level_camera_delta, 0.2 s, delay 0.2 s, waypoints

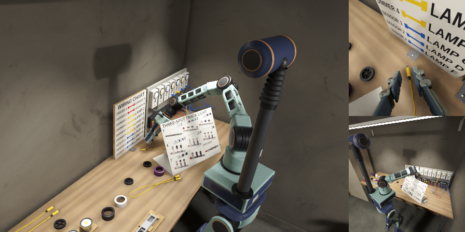R -62 956 1425, -53 80 -27, -45 0 89, 29. Base. Camera 1036, 5 48 88, 99 -10 0

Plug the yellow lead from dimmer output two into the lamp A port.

R487539495500488500499 B500500499
